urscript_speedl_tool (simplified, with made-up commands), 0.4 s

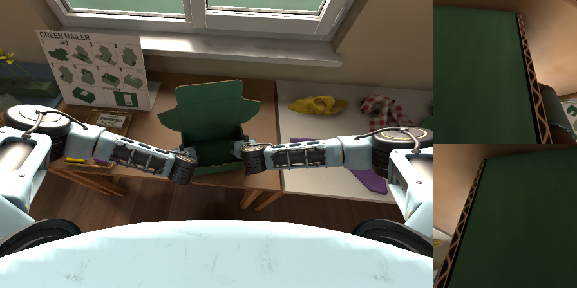R 102 636 337, -3 78 62, -100 1 -6, 16, tips 18 -14 129, 19 18 128, -19 10 129, -19 -11 130. L -122 632 300, -13 79 60, -98 0 -21, 13, tips 18 14 129, 19 -15 128, -19 -11 130, -19 11 129. Base. Head 0 62. Camera 1445, 0 88 47, 100 0 0

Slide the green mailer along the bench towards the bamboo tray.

right: speedl(in_tool([0.000, 0.000, 0.000, 0.00, 0.00, 0.00]), a=5)
right: rq_move(226)
right: set_thumb([0.000, 0.000, 0.000])
right: set_index([0.000, 0.000, 0.000])
right: set_middle([0.000, 0.000, 0.000])
right: set_ring([0.000, 0.000, 0.000])
left: speedl(in_tool([-0.011, 0.001, -0.011, -0.04, -0.01, -0.04]), a=5)
left: rq_move(227)
left: set_thumb([0.000, 0.000, 0.000])
left: set_index([0.000, 0.000, 0.000])
left: set_middle([0.000, 0.000, 0.000])
left: set_ring([0.000, 0.000, 0.000])
set_base([0.000, 0.000, 0.000])
set_head([0.00, 0.00])
